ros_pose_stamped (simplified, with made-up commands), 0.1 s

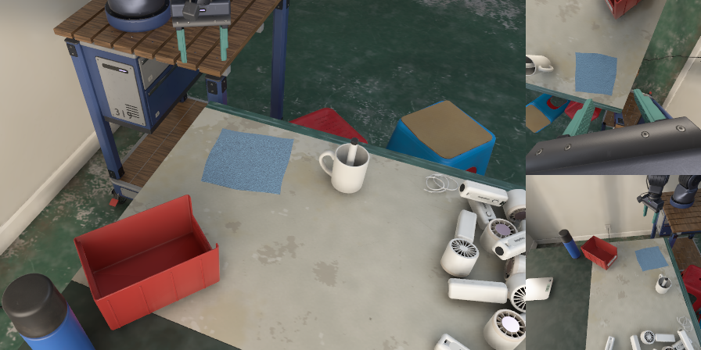R 542 368 316, 6 1 -100, 51 -86 2, 70. Camera 1287 796 873, -63 -25 -73, -38 93 1
pose: {position: {x: 0.5420, y: 0.3682, z: 0.3158}, orientation: {x: 0.964, y: 0.265, z: 0.028, w: 0.002}}
gripper: {position: 0.0700}

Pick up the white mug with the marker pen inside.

pose: {position: {x: 0.5313, y: 0.4141, z: 0.2804}, orientation: {x: 0.934, y: 0.339, z: 0.112, w: -0.008}}
gripper: {position: 0.0400}
